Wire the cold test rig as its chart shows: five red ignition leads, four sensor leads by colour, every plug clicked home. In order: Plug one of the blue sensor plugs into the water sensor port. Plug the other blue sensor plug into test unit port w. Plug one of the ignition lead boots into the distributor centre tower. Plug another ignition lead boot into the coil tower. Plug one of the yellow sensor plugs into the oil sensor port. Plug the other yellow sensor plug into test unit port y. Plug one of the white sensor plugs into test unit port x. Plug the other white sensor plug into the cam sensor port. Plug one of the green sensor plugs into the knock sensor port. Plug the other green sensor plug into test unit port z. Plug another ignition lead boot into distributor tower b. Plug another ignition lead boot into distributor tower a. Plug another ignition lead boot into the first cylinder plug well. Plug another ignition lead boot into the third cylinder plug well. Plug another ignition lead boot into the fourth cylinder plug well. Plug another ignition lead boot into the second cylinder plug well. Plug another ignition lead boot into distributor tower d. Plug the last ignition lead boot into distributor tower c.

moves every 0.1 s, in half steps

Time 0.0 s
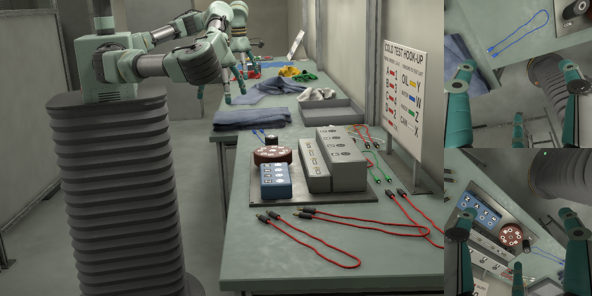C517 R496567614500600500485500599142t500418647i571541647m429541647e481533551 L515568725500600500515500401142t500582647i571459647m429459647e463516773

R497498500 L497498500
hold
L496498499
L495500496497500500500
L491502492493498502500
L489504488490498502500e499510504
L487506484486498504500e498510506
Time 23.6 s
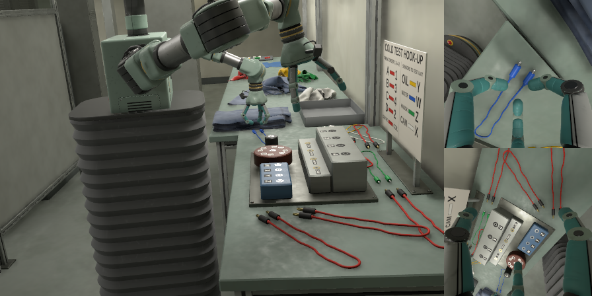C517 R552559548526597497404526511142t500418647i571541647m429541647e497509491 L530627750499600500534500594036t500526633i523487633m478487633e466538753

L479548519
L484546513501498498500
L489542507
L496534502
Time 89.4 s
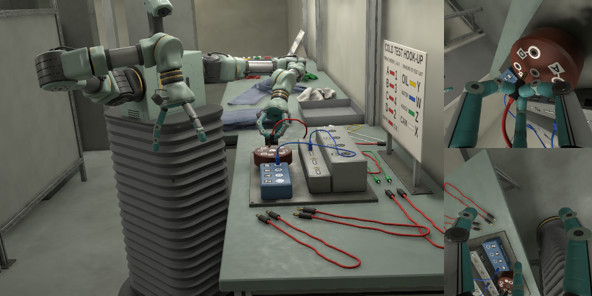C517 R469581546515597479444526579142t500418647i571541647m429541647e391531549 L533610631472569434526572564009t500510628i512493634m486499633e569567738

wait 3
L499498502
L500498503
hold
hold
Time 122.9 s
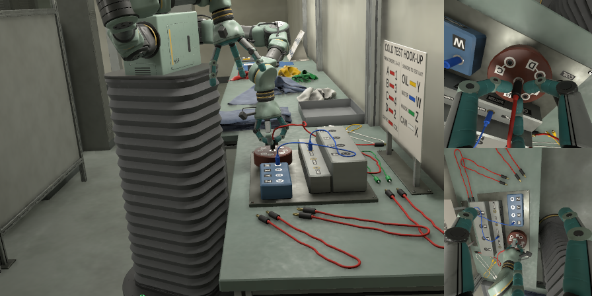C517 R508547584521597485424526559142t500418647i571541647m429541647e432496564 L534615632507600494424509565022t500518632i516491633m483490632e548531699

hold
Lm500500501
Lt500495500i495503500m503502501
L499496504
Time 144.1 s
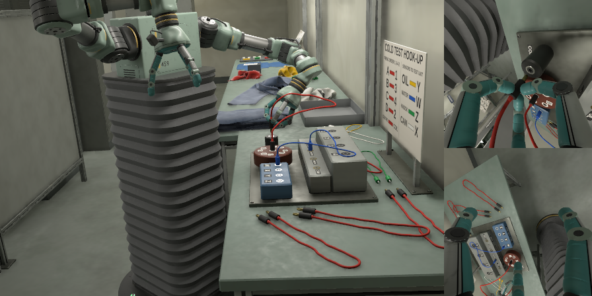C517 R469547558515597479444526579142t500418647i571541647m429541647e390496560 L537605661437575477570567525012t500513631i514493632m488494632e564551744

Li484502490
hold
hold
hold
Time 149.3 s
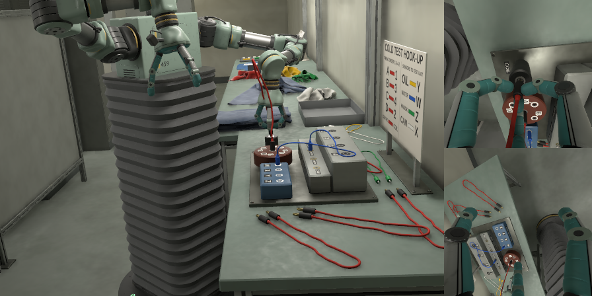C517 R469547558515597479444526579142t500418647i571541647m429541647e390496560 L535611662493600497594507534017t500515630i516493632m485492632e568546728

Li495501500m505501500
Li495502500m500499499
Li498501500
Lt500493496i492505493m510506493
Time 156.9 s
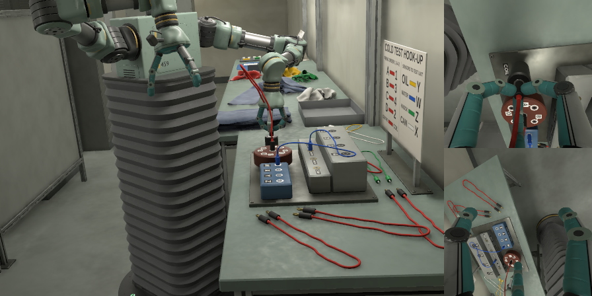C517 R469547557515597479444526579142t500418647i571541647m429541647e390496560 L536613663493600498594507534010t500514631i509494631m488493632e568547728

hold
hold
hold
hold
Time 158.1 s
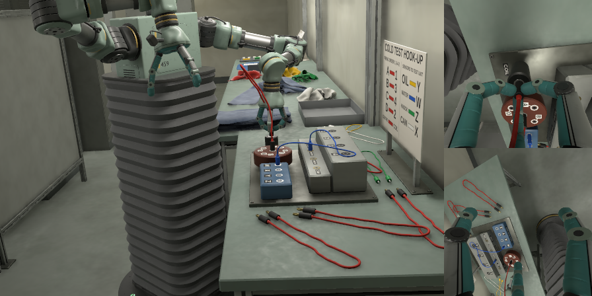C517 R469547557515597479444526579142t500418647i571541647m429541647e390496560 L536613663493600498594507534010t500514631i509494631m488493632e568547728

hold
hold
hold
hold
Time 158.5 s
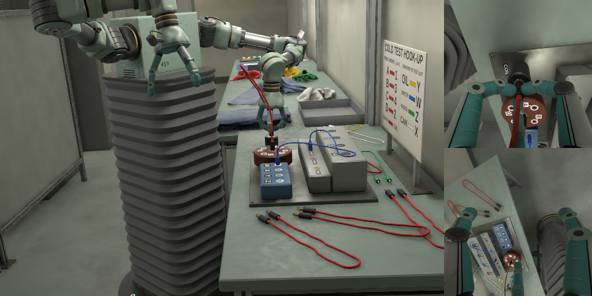C517 R469547557515597479444526579142t500418647i571541647m429541647e390496560 L536613663493600498594507534010t500514631i509494631m488493632e568547728

hold
hold
hold
hold
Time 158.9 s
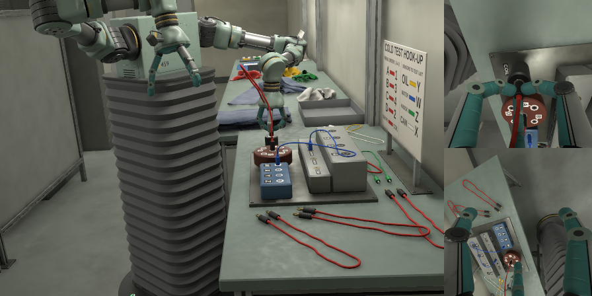C517 R469547557515597479444526579142t500418647i571541647m429541647e390496560 L536613663493600498594507534010t500514631i509494631m488493632e568547728

hold
hold
hold
hold
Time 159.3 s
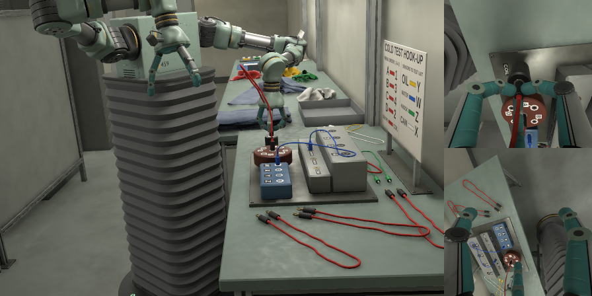C517 R469547557515597479444526579142t500418647i571541647m429541647e390496560 L536613663493600498594507534010t500514631i509494631m488493632e568547728

hold
hold
hold
hold
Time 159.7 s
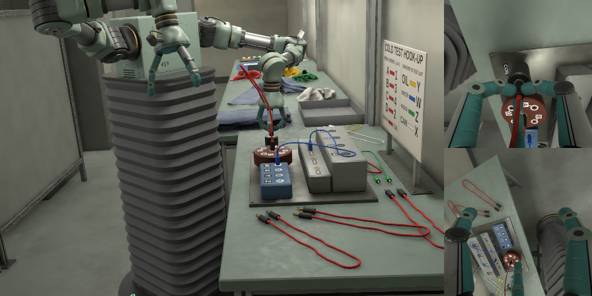C517 R469547557515597479444526579142t500418647i571541647m429541647e390496560 L536613663493600498594507534010t500514631i509494631m488493632e568547728

hold
hold
hold
hold
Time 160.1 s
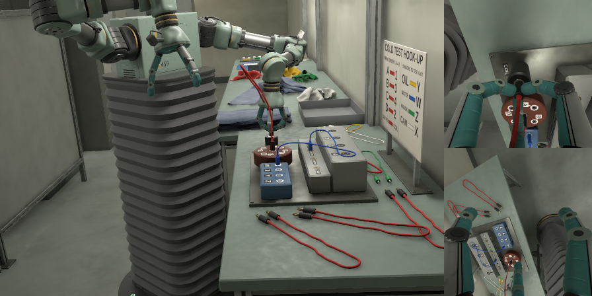C517 R469547557515597479444526579142t500418647i571541647m429541647e390496560 L536613663493600498594507534010t500514631i509494631m488493632e568547728

hold
hold
hold
hold
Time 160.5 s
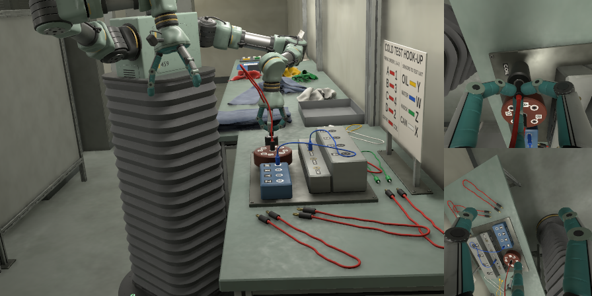C517 R469547557515597479444526579142t500418647i571541647m429541647e390496560 L536613663493600498594507534010t500514631i509494631m488493632e568547728

hold
hold
hold
hold
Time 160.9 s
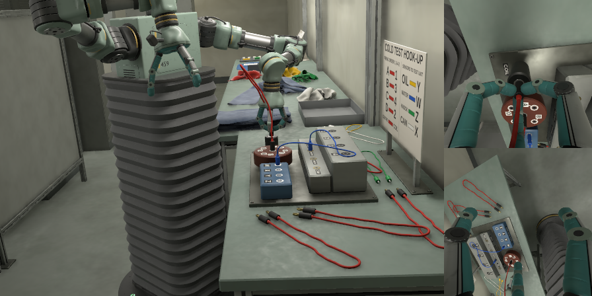C517 R469547557515597479444526579142t500418647i571541647m429541647e390496560 L536613663493600498594507534010t500514631i509494631m488493632e568547728

hold
hold
hold
hold
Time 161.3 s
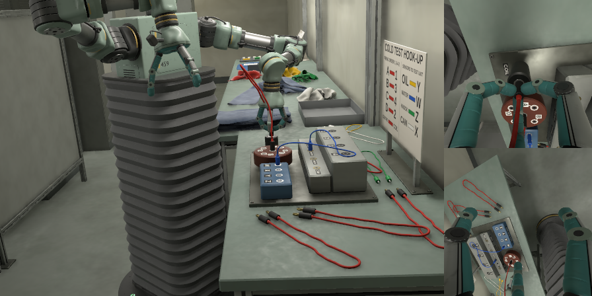C517 R469547557515597479444526579142t500418647i571541647m429541647e390496560 L536613663493600498594507534010t500514631i509494631m488493632e568547728

hold
hold
hold
hold
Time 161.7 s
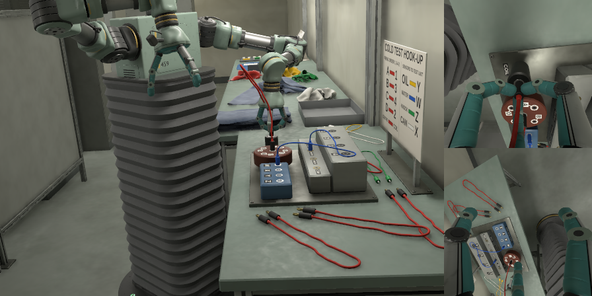C517 R469547557515597479444526579142t500418647i571541647m429541647e390496560 L536613663493600498594507534010t500514631i509494631m488493632e568547728

hold
hold
hold
hold
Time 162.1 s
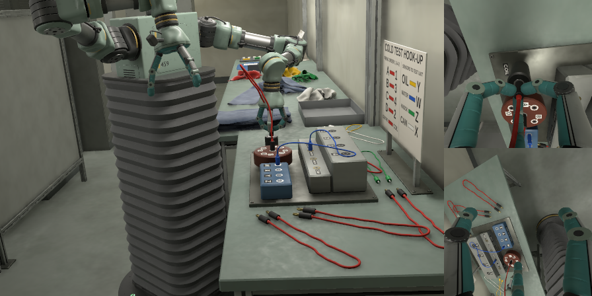C517 R469547557515597479444526579142t500418647i571541647m429541647e390496560 L536613663493600498594507534010t500514631i509494631m488493632e568547728

hold
hold
hold
hold
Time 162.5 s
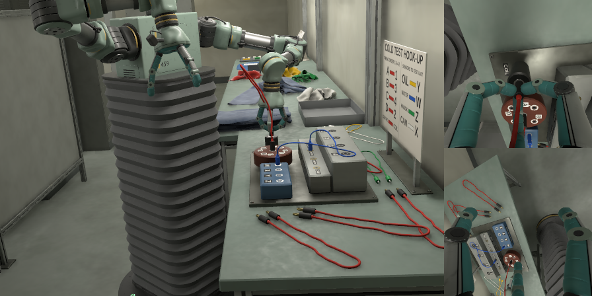C517 R469547557515597479444526579142t500418647i571541647m429541647e390496560 L536613663493600498594507534010t500514631i509494631m488493632e568547728

hold
hold
hold
hold
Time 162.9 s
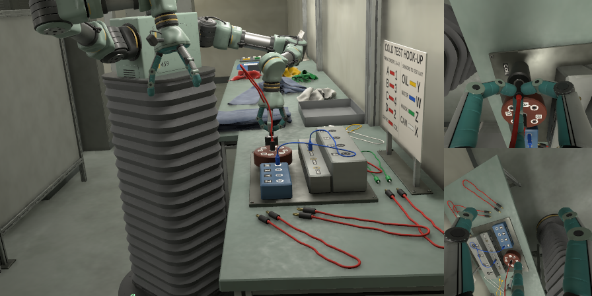C517 R469547557515597479444526579142t500418647i571541647m429541647e390496560 L536613663493600498594507534010t500514631i509494631m488493632e568547728

Lt500484486m524514479
hold
hold
hold
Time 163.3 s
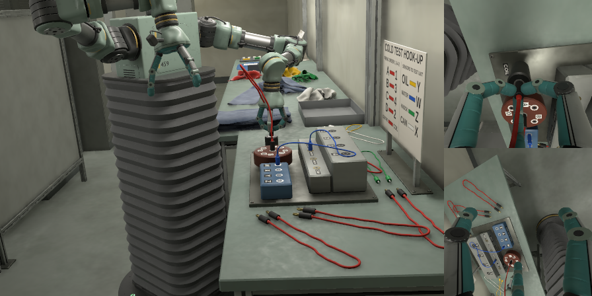C517 R469547557515597479444526579142t500418647i571541647m429541647e390496560 L536613663493600498594507534010t500514631i509494631m488493632e568547728

hold
hold
hold
hold
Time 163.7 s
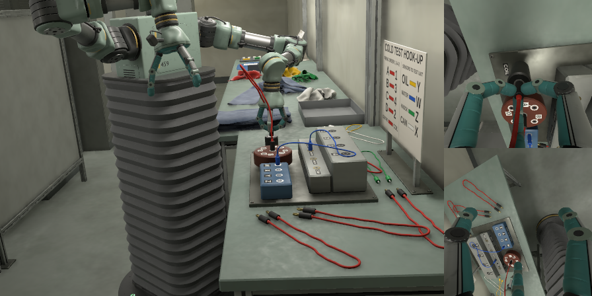C517 R469547557515597479444526579142t500418647i571541647m429541647e390496560 L536613663493600498594507534010t500514631i509494631m488493632e568547728

hold
hold
hold
hold
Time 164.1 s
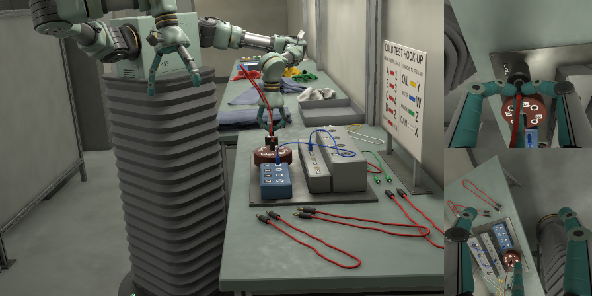C517 R469547557515597479444526579142t500418647i571541647m429541647e390496560 L536613663493600498594507534010t500514631i509494631m488493632e568547728

hold
Lt500489492i486508488m516509489
Lt500498499i497502499m503502499
Lt500501500i501500500m499500500
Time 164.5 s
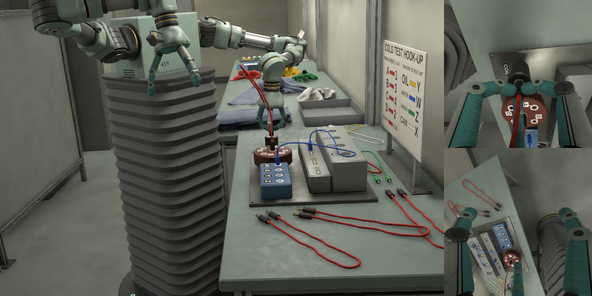C517 R469547557515597479444526579142t500418647i571541647m429541647e390496560 L536613663493600498594507534010t500514632i509494631m488493632e568547728

Lt500503500i502499500m498499500
Li502499499m498499499
hold
L502494501t500502500i502499500m498499500
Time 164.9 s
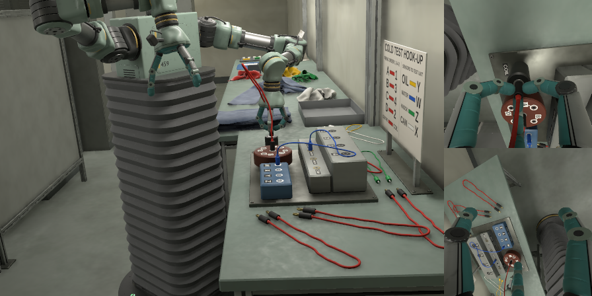C517 R469547558515597479444526579142t500418647i571541647m429541647e390496560 L536613663494600498594507534016t500517632i512492631m485492632e568547728

L502480501i502499500m498499500
L502462501
L502438504i502499500m500499500
L503412503i503499501
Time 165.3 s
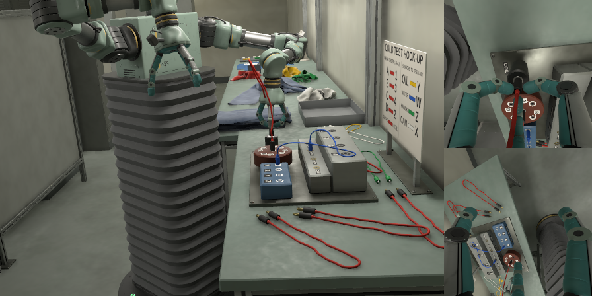C517 R469547558515597479444526579142t500418647i571541647m429541647e390496560 L537608663494600498594507534020t500518632i514491631m483491632e569544728

L503382503498500499500t500501501
L504358501
L509342502498498496500
L514338502500498494500
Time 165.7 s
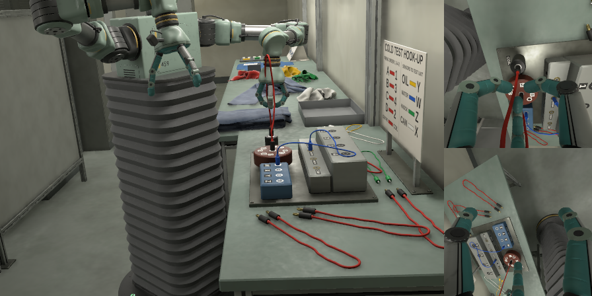C517 R469547558515597479444526579142t500418647i571541647m429541647e390496560 L538588663495600497594506534022t500519633i516491632m484490632e571530728

L523338501498496493500
L531342500496496492500
L545344499496496489500
L558352499493496486500
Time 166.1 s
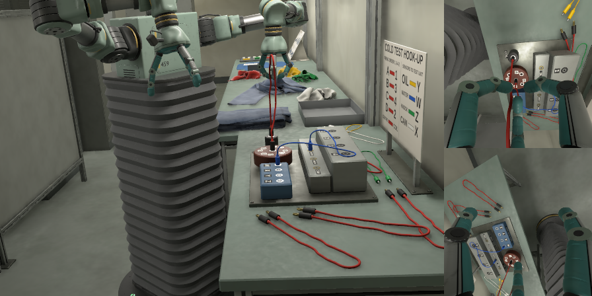C517 R469547558515597479444526579142t500418647i571541647m429541647e390496560 L543562663499600495593502536022t500519633i516491632m484490632e570511730

L576364497491494482500
L595388496490492478500
L615426495488490474500
L616470496488488474500
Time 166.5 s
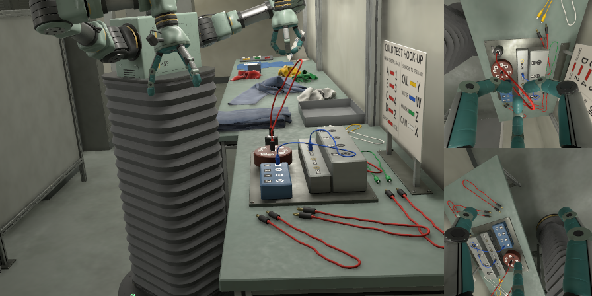C517 R469547558515597479444526579142t500418647i571541647m429541647e390496560 L557543662510599490592495540022t500519633i516491632m484490632e568501734

L591512498488490477500
L555532500
L526530501495496490500
hold
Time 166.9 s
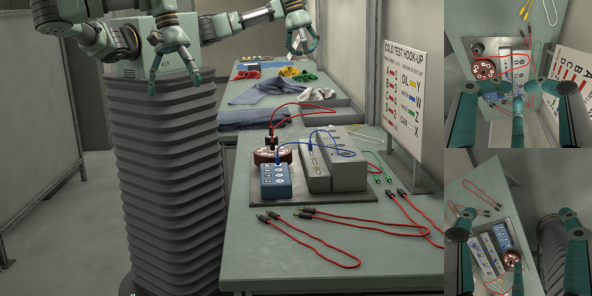C517 R469547558515597479444526579142t500418647i571541647m429541647e390496560 L570546661520597486589488544022t500519633i516491632m484490632e568506737

hold
hold
hold
hold
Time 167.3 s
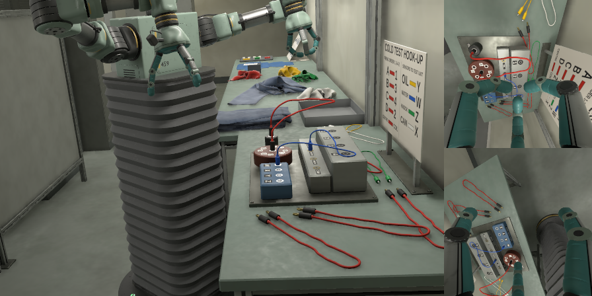C517 R469547558515597479444526579142t500418647i571541647m429541647e390496560 L570547661522597486589487545022t500519633i516491632m484490632e569507737

hold
hold
hold
B500500501
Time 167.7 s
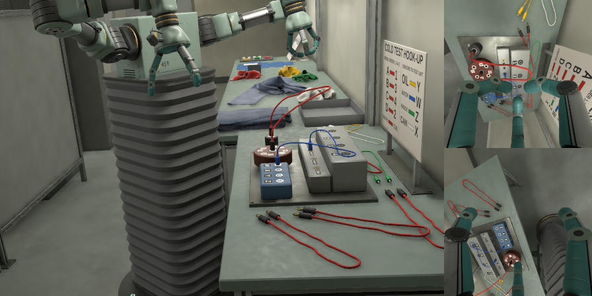C517 R469547558515597479444526579142t500418647i571541647m429541647e390496560 L570547661521597486589487545022t500519633i516491632m484490632e569507737

B499502510
B497506527
B494511546
B493514559
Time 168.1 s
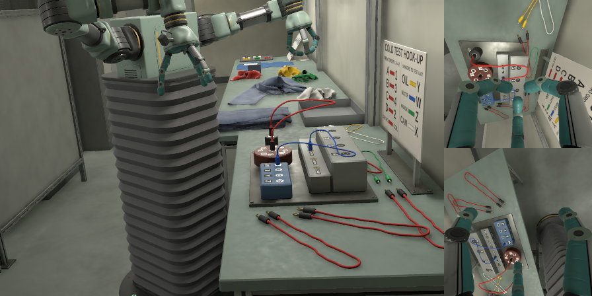C517 R475547560517597480440526576142t500418647i571541647m429541647e399496560 L571547668522597487586487549022t500519633i516491632m484490632e566507748

B492515565
B492515564
B493513555
B495509540
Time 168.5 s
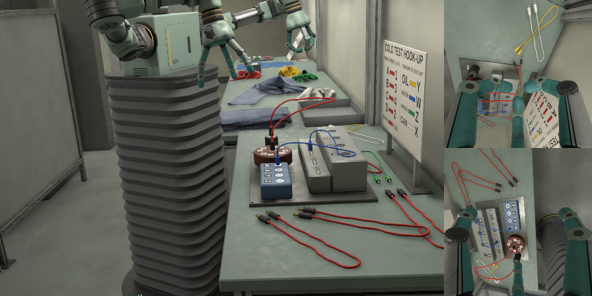C517 R500547578519597483428526564142t500418647i571541647m429541647e425496562 L576547701524597490577487563022t500519633i516491632m484490632e556507776

B497504521
hold
hold
hold
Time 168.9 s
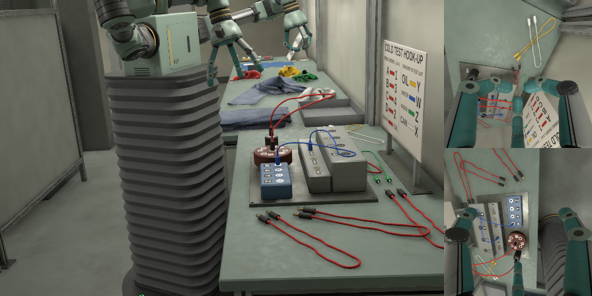C517 R506547582520597484424526560142t500418647i571541647m429541647e429496563 L575547709525597492573487567022t500519633i516491632m484490632e553506781

L499498504
hold
hold
hold
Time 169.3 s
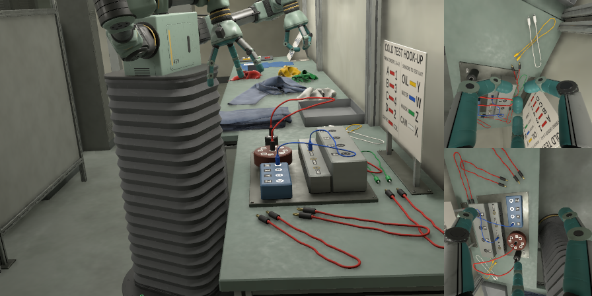C517 R506547582520597484424526560142t500418647i571541647m429541647e430496563 L575547709525597492573487567022t500519633i516491632m484490632e553507782

hold
hold
hold
hold
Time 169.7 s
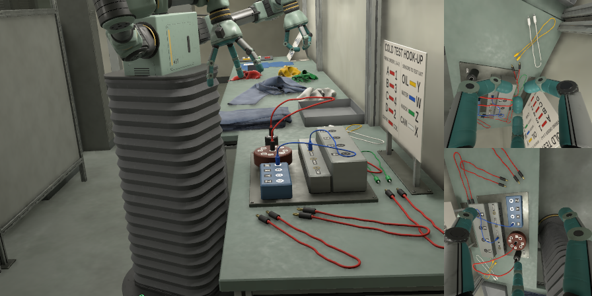C517 R506547582520597484424526560142t500418647i571541647m429541647e430496563 L575547709525597492573487567022t500519633i516491632m484490632e553507782

hold
hold
hold
hold
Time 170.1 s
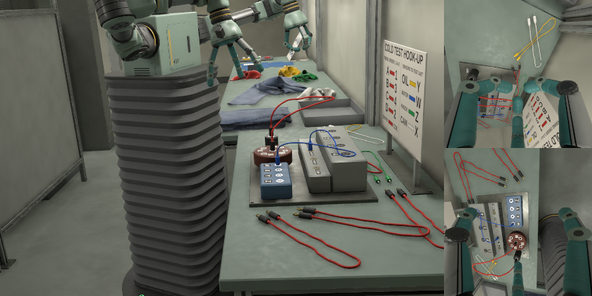C517 R506547582520597484424526560142t500418647i571541647m429541647e430496563 L575547709525597492573487567022t500519633i516491632m484490632e553507782

hold
hold
hold
hold
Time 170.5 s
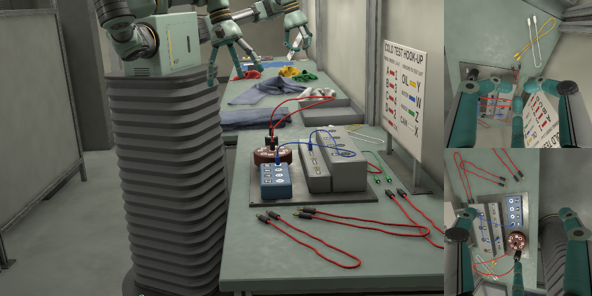C517 R506547582520597484424526560142t500418647i571541647m429541647e430496563 L575547709525597492573487567022t500519633i516491632m484490632e553507782

hold
hold
hold
hold
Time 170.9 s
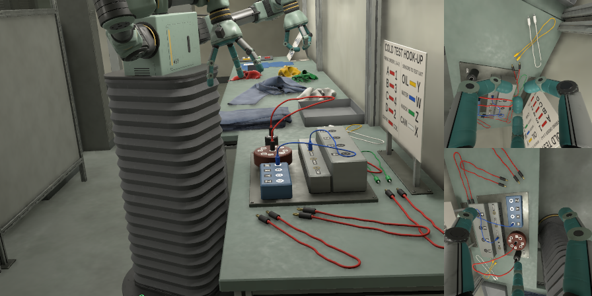C517 R506547582520597484424526560142t500418647i571541647m429541647e430496563 L575547709525597492573487567022t500519633i516491632m484490632e553507782

hold
hold
hold
hold
